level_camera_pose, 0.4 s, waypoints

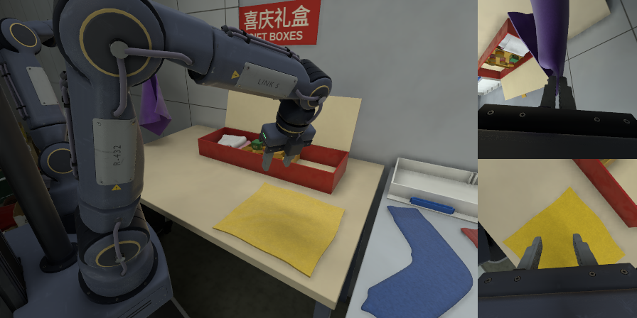R 87 273 534, -14 91 40, 94 0 34, 48. L -393 79 1066, 68 70 23, -16 -17 97, 5. Base. Camera 433, -1 44 90, 100 3 0
R522568384486591540594500534048 L402520517568570523484483597005 B500500500

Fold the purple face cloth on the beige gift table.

L402520516568570524483484597003
